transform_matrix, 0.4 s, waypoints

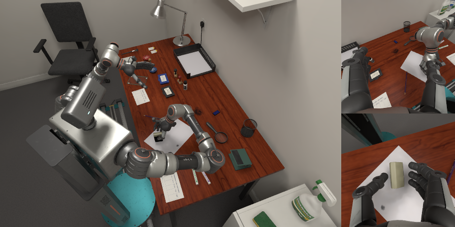R 361 -84 73, -36 34 -87, 70 72 -1, 46, tips 0 -32 144, 23 31 146, 0 31 146, -23 31 146. L 498 77 368, 46 -72 -52, -88 -45 -15, 126, tips 0 76 145, 23 -74 147, 0 -74 147, -23 -74 147. Base. Camera -122 -633 1203, 46 41 -79, 62 -79 -5
right matrix: -0.619 0.697 -0.363 0.361 0.606 0.717 0.344 -0.084 0.500 -0.007 -0.866 0.073; gripper: 0.046; thumb: 0.000 -0.032 0.144; index: 0.023 0.031 0.146; middle: 0.000 0.031 0.146; ring: -0.023 0.031 0.146
left matrix: 0.131 -0.878 0.460 0.498 -0.528 -0.455 -0.717 0.077 0.839 -0.149 -0.523 0.368; gripper: 0.126; thumb: 0.000 0.076 0.145; index: 0.023 -0.074 0.147; middle: 0.000 -0.074 0.147; ring: -0.023 -0.074 0.147
base: 0.000 0.000 0.000

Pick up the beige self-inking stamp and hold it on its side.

right matrix: -0.619 0.698 -0.361 0.360 0.606 0.716 0.345 -0.083 0.500 -0.005 -0.866 0.071; gripper: 0.040; thumb: 0.000 -0.030 0.144; index: 0.023 0.028 0.146; middle: 0.000 0.028 0.146; ring: -0.023 0.028 0.146
